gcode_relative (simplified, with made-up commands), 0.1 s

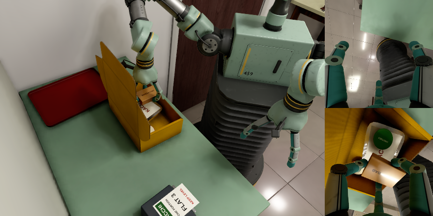R 269 -433 120, -1 0 -100, -71 71 0, 62, tips 0 -38 146, 34 20 146, -35 19 146. L 453 -3 206, 0 0 -100, 0 -100 0, 142, tips 0 82 147, 71 -41 147, -71 -41 147. Base. Camera 927 -268 768, -68 -10 -73, -19 98 4

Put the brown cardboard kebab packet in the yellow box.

T1 G91 G1 X0.0 Y0.3 Z0.1 A0.0 B0.0 C0.0 S47.2
